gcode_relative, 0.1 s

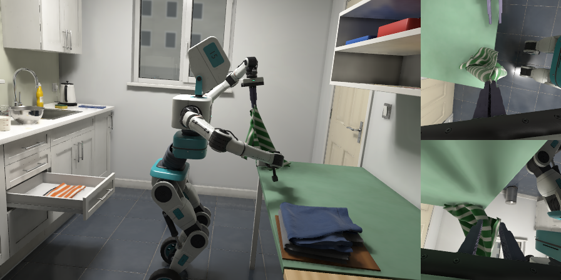R 451 -161 874, -12 93 -34, -99 -12 0, 40. L 398 101 1162, 16 -6 -98, -95 -26 -14, 2. Base. Camera 215 -1927 1353, -3 98 -20, 100 5 7

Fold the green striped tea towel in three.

T2 G91 G1 X0.0 Y0.0 Z0.0 A0.0 B0.0 C0.0 S3.7
M100 (base) -23.0 -0.2 -0.2
